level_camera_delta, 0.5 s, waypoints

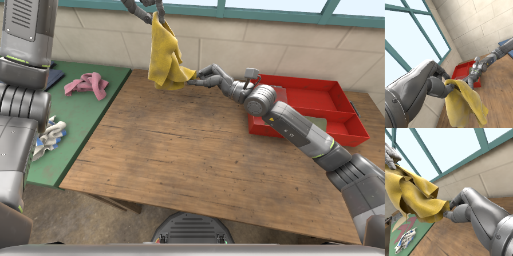R -3 335 430, -97 26 4, -2 -23 97, 0, tips 15 40 125, 16 53 126, 6 45 63, -10 42 56, -22 42 51. L -80 156 422, 51 86 -6, -84 49 -22, 0, tips 16 -39 123, 17 -53 124, 7 -45 63, -10 -43 56, -22 -41 51. Base. Head 0 52. Camera 1369, 0 82 58, 100 0 0

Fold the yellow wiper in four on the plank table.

R542454506505509467500t503525490i505475489m500500500r500500500l501500501 L473523501496493502500t501483493i503516493m500500500r500500500l500500500 B500500500
